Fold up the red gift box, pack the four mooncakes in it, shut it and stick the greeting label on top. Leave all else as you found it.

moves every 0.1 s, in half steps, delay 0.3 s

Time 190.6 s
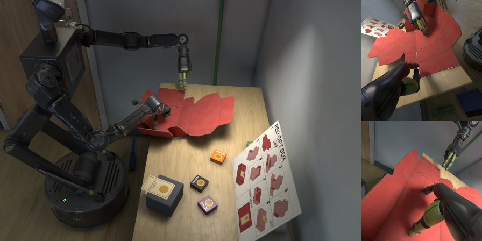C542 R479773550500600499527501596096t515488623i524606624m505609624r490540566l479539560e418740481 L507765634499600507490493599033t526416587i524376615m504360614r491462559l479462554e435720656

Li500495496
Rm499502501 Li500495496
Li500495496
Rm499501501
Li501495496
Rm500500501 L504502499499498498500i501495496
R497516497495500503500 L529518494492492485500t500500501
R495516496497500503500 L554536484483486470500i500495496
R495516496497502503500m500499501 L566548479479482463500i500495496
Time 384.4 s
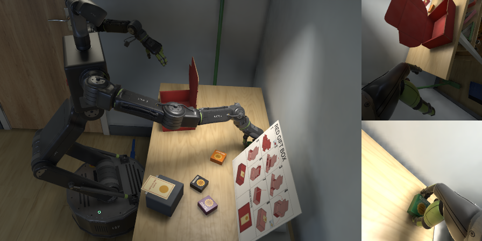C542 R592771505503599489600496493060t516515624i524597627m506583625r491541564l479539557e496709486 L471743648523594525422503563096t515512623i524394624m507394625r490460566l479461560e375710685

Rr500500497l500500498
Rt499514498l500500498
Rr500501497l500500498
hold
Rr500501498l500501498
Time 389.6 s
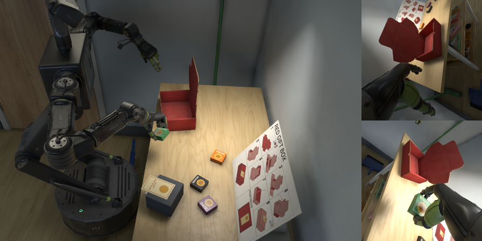C542 R480741494533594487547496588057t515516624i524592628m506584626r490543556l478542551e407693422 L465742633529594520435504576096t515512623i524394624m507394625r490460566l479461560e380706687

hold
hold
hold
hold
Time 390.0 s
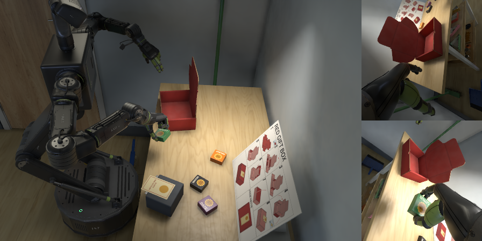C542 R482742494531594486548497588057t515516624i524592628m506584626r490543556l478542551e407693422 L468743633528594520435503576096t515512623i524394624m507394625r490460566l479461560e380706688

hold
hold
hold
hold
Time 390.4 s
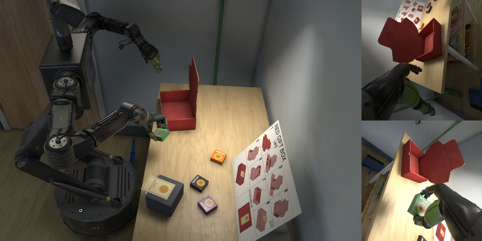C542 R481741494532594486548497588057t515516624i524592628m506584626r490543556l478542551e407693422 L467743633528594520435503576096t515512623i524394624m507394625r490460566l479461560e380706687

R502500536501492502500
R509504573502484507500t500514498m500486497
R512508599502480509500
R514508614502476509500
R512508620502474509500
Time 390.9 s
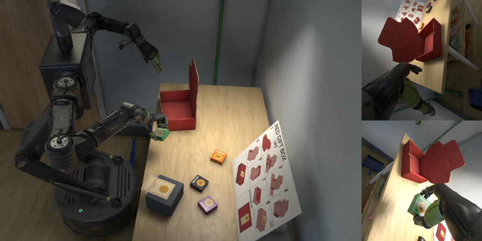C542 R482742499531594488544497590057t515516624i524592628m506584626r490543556l478542551e415694424 L467743633528594520435503576096t515512623i524394624m507394625r490460566l479461560e380706688

R512508620503474511500e609510570
R511506617503476511500
R511506617504474509500
R511508617504474509500
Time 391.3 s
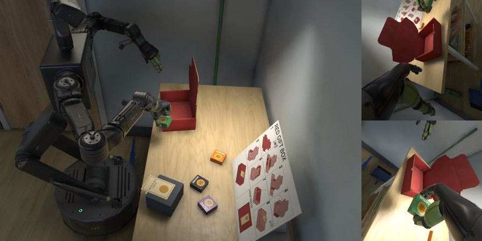C542 R485744521526596493529499596057t515516624i524592628m506584626r490543556l478542551e434697433 L467743633528594520435503576096t515512623i524394624m507394625r490460566l479461560e380706687

R513508616504476509500
R511506615504476509500e563508603
R510510611504476507500
R508520591505480505500
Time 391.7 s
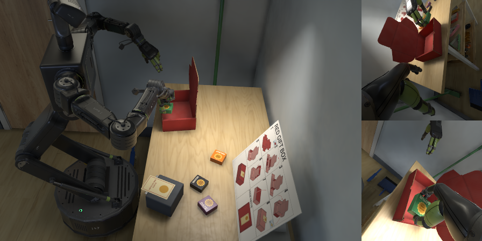C542 R488746550517598500508499600057t515516624i524592628m506584626r490543556l478542551e459701458 L467743633528594520435503576096t515512623i524394624m507394625r490460566l479461560e380706687

R504536566503486505500
R503552532501492502500
R500564508
R498560499
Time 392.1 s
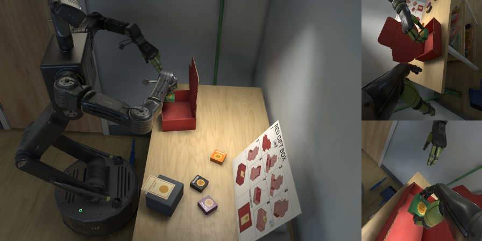C542 R490751573511599504492497600057t515516624i524592628m506584626r490543556l478542551e467705478 L467743633528594520435503576096t515512623i524394624m507394625r490460566l479461560e380706688

R499550498
R499538498e497516503
R499530498e498510501
R499520498
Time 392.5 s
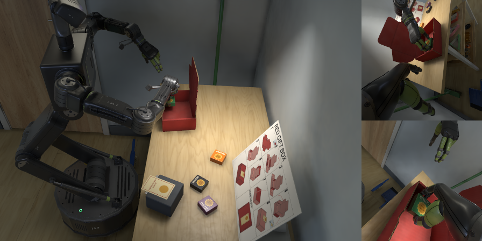C542 R491763576510599504489497599057t515516624i524592628m506584626r490543556l478542551e467711480 L467743633528594520435503576096t515512623i524394624m507394625r490460566l479461560e380706687

R497514497
hold
hold
hold
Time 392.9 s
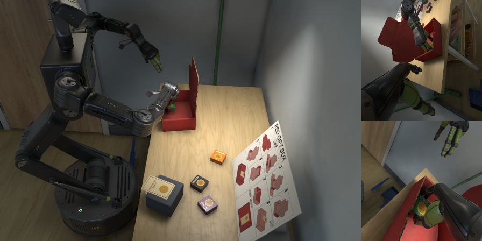C542 R491770576510599504489497599057t515516624i524592628m506584626r490543556l478542551e466714480 L467743633528594520435503576096t515512623i524394624m507394625r490460566l479461560e380706688

hold
Rt500508499m500492499
R498494499t500501500m500499500
R498490499t500498500i500502500m500502500
R498484499t500496500i500504500m500504500
R501460498t500486500i500506499m500512500r500499502l500499501
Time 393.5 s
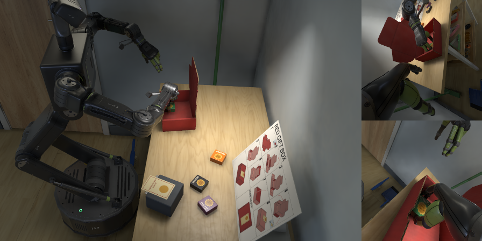C542 R491771576510599504489497599057t515516624i524592628m506584626r490543556l478542551e466714480 L467743633528594520435503576096t515512623i524394624m507394625r490460566l479461560e380706687

R501432496t500474499i500507498m500524499r500498504l501498503
R500410492i500508498m500519499r500499503l501498506
R503402482500502500500i500507498r500499506l500499504e506448485
R512426456501508498500m500501500l500500502e496452462
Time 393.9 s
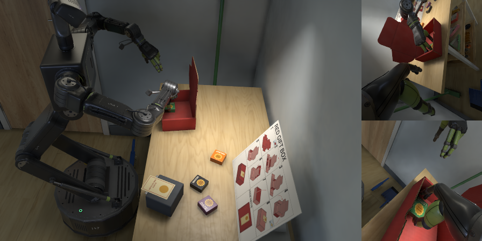C542 R491764576510599504490497599073t515506625i524597627m506593626r490542557l478541552e467710480 L467743633528594520435503576096t515512623i524394624m507394625r490460566l479461560e380706687

R519458424499512496500i500503499m500499500r500500504l500500502e482470437
R527484397497516495500r500500502
R532498384498520493500r500500502
R533508381498522493500l501500501
